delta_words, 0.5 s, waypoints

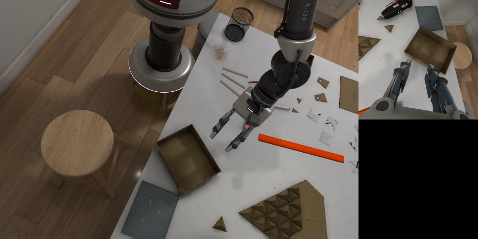R 234 666 230, -32 88 -36, -74 1 68, 46. Camera 1521, 14 92 38, 99 -15 0

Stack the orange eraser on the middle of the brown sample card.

R right 100 down 10 away 70 ccw 17
